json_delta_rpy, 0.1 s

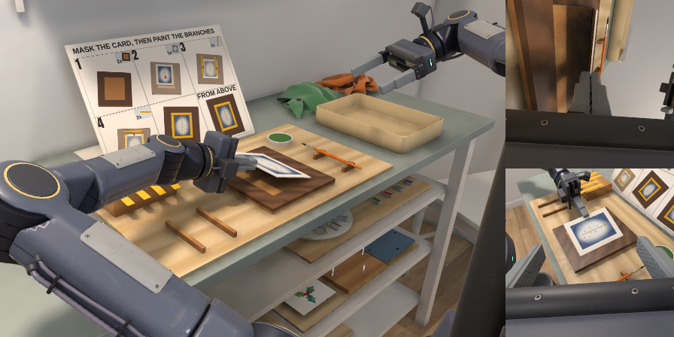R 529 -259 223, 11 91 -41, 99 -12 0, 110. L 543 7 65, 31 -89 -33, 10 -32 94, 0. Base. Camera -265 373 506, 81 -37 -45, -41 -91 3

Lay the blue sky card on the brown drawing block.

{}
